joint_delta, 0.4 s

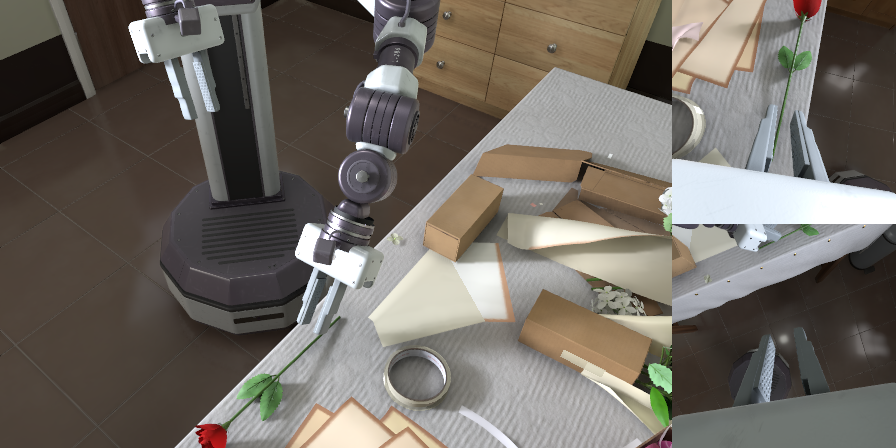R joints 123 14 -102 108 -70 6 -30, 528 -2 244, 37 13 -92, 57 -81 11, 26. L joints 81 22 -92 50 -40 7 -109, 770 112 40, 49 -44 -76, -72 -69 -7, 19. Torso joints 587. Camera 1222 85 704, -70 10 -71, 15 99 -1

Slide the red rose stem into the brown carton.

L486458484421518536479500
